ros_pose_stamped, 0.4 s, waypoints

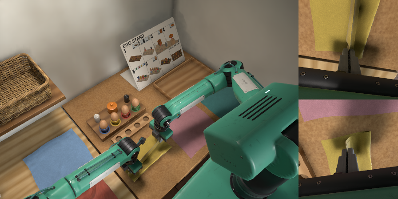R 445 -161 49, 0 0 -100, -100 0 0, 2. L 430 43 41, -1 1 -100, -100 1 1, 3. Base. Camera 90 266 1070, 44 -43 -79, -69 -72 1
right_pose: {position: {x: 0.4453, y: -0.1613, z: 0.0492}, orientation: {x: 0.707, y: -0.707, z: 0.001, w: 0.000}}
right_gripper: {position: 0.0022}
left_pose: {position: {x: 0.4302, y: 0.0433, z: 0.0414}, orientation: {x: 0.705, y: -0.710, z: -0.007, w: 0.002}}
left_gripper: {position: 0.0026}
base: {forward: 0.0000, left: 0.0000, turn_left: 0.000}

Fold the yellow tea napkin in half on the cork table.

right_pose: {position: {x: 0.4651, y: -0.1610, z: 0.0292}, orientation: {x: 0.707, y: -0.707, z: 0.003, w: 0.001}}
right_gripper: {position: 0.0033}
left_pose: {position: {x: 0.4472, y: 0.0436, z: 0.0254}, orientation: {x: 0.708, y: -0.706, z: -0.006, w: 0.004}}
left_gripper: {position: 0.0024}
